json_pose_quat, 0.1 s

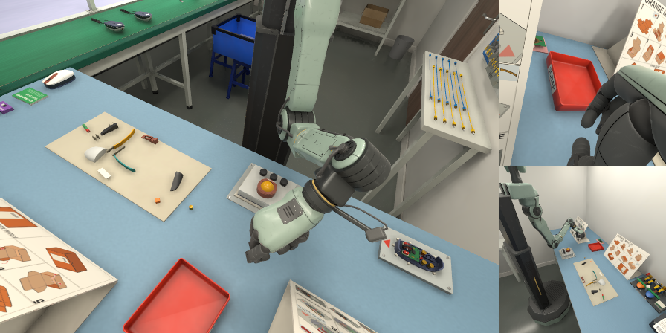R 585 -55 124, 4 0 -100, 39 -92 2, 6, tips 22 38 129, 24 75 130, 8 52 90, -13 48 80. Base. Camera 766 -152 621, -64 6 -76, -4 99 11
{"arm": {"position": [0.585, -0.055, 0.124], "rotation": [0.005, 0.980, 0.198, 0.019], "gripper": 0.006, "thumb": [0.022, 0.038, 0.129], "index": [0.024, 0.075, 0.130], "middle": [0.008, 0.052, 0.090], "ring": [-0.013, 0.048, 0.080]}, "base": [0.000, 0.000, 0.000]}

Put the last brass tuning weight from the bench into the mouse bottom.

{"arm": {"position": [0.561, -0.108, 0.119], "rotation": [0.007, 0.992, 0.125, 0.012], "thumb": [0.022, 0.038, 0.128], "middle": [0.008, 0.052, 0.089], "ring": [-0.013, 0.049, 0.080]}}
